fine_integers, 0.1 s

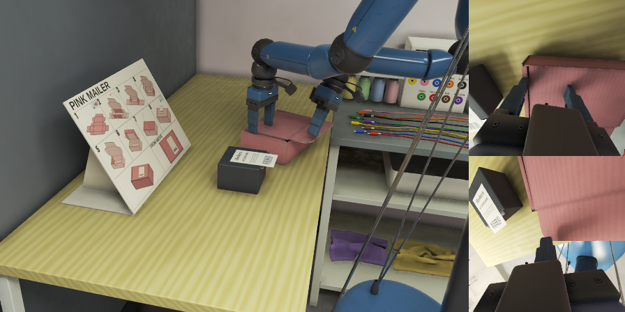R 367 13 113, 15 41 -90, -1 -91 -42, 0. L 537 14 89, 2 -3 -100, -11 -99 3, 69. Base. Camera -100 1185 617, 48 -77 -43, -84 -54 3
36725,1343,11349,-27037,613,-1944,0,53668,1378,8887,31051,-1689,268,6885,0,0,0

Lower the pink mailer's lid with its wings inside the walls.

37158,1340,11165,-27036,623,-1920,14,53363,1414,7598,30861,-1539,232,7001,6,1,-1
